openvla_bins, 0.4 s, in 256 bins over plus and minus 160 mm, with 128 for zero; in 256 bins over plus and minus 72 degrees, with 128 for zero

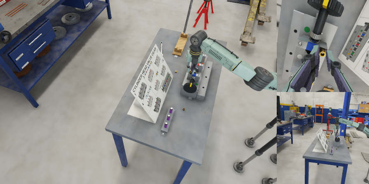R 332 -140 1254, 3 61 80, -100 -1 5, 15. Base. Camera 1107, -3 -60 -80

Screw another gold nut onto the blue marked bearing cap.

129 128 128 129 145 150 15 128 128 128
